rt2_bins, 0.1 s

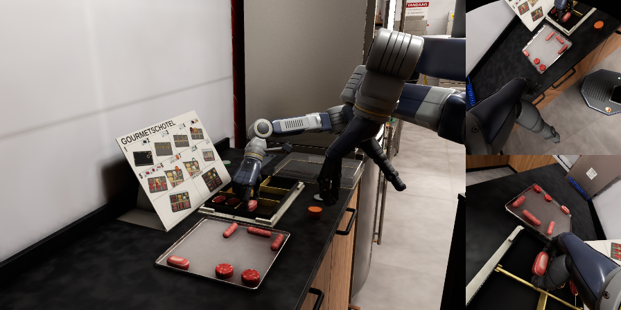R 458 -283 31, 0 1 -100, 50 86 1, 38, tips 15 9 125, 16 82 125, 6 44 71, -9 41 63, -21 39 57. L 303 185 272, -30 22 -93, -76 53 37, 96, tips 15 12 123, 21 -106 124, 4 -106 125, -13 -107 122, -28 -104 102. Base. Camera 567 792 549, -5 -95 -31, -100 6 -3

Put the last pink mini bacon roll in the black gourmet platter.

0 128 128 128 128 128 128 146 128 128 128 128 129 128 128 128 129 128 128 129 128 128 129 128 128 128 128 128 128 0 128 128 128 128 128 128 128 128 128 128 128 128 128 128 128 128 128 128
